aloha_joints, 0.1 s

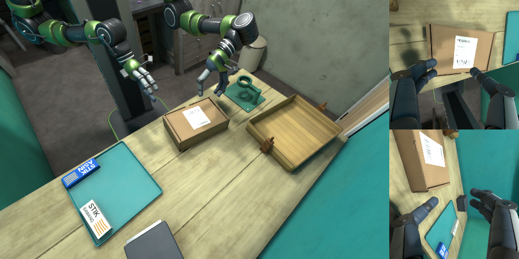R joints -37 -20 123 -10 -76 33, 463 -35 947, 92 13 -36, 37 -7 93, 59, tips 0 -39 145, 12 38 146, -12 37 146. L joints 9 13 95 61 -104 90, 558 154 938, 15 -32 -93, -12 -94 31, 62, tips 0 39 145, 12 -40 147, -12 -40 147. Torso joints 673. Base. Camera 926 -194 1413, -45 35 -82, 56 82 5
[0.157, 0.220, 1.661, 1.072, -1.821, 1.572, 0.49, 0.000, 0.039, 0.145, 0.012, -0.040, 0.147, -0.012, -0.040, 0.147, -0.644, -0.341, 2.152, -0.170, -1.325, 0.578, 0.47, 0.000, -0.039, 0.145, 0.012, 0.038, 0.146, -0.012, 0.037, 0.146, 0.673, 0.000, 0.000, 0.000]

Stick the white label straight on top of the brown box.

[0.255, 0.254, 1.689, 1.104, -1.896, 1.524, 0.48, 0.000, 0.040, 0.145, 0.012, -0.039, 0.147, -0.012, -0.039, 0.147, -0.644, -0.341, 2.151, -0.171, -1.325, 0.579, 0.48, 0.000, -0.039, 0.145, 0.012, 0.038, 0.146, -0.012, 0.038, 0.146, 0.673, 0.000, 0.000, 0.000]
